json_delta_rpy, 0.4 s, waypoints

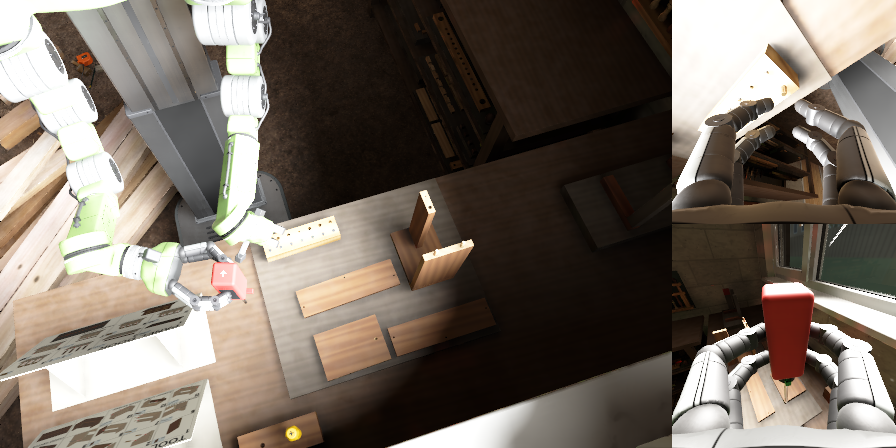R 584 63 1299, 45 88 -17, 89 -46 0, 35, tips 18 -23 145, 18 28 146, -18 28 146, -18 -23 145. L 346 143 915, -25 23 -94, -69 -72 1, 23, tips 18 19 146, 18 -19 147, -18 -18 146, -18 19 147. Base. Camera 901 188 2208, -37 10 -92, 30 95 -2

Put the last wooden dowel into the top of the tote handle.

{"right": {"position": {"x": -0.5, "y": 0.0, "z": 0.8}, "grip": 0.16, "thumb": {"thumb_x": 0.0, "thumb_y": 37.8, "thumb_z": -21.3}, "index": {"index_x": -1.0, "index_y": -54.1, "index_z": -33.0}, "middle": {"middle_x": -1.0, "middle_y": -54.1, "middle_z": -33.0}, "ring": {"ring_x": -1.0, "ring_y": 49.0, "ring_z": -35.0}}, "left": {"position": {"x": -1.6, "y": 1.6, "z": -24.3}, "rotation": {"roll": 0.5, "pitch": 0.0, "yaw": 0.0}, "thumb": {"thumb_x": 0.0, "thumb_y": 0.1, "thumb_z": 0.0}, "index": {"index_x": 0.0, "index_y": -0.3, "index_z": -0.7}, "middle": {"middle_x": 0.0, "middle_y": -0.1, "middle_z": 0.0}, "ring": {"ring_x": 0.0, "ring_y": -0.2, "ring_z": 0.3}}}
